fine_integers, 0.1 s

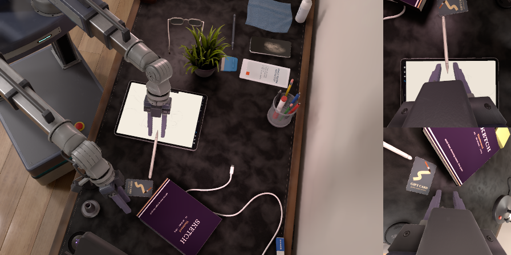R 779 26 41, 47 13 -87, 84 -37 40, 30. L 624 227 31, 31 -26 -91, -65 -76 0, 30. Camera 1117 -27 1274, -33 26 -91, 55 83 4
77906,2620,4077,23635,16560,7047,2964,62409,22701,3129,27590,-10167,5880,3004

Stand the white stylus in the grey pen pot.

77906,2625,4096,23640,16566,7033,2964,62514,22677,2460,28002,-10304,4775,3004
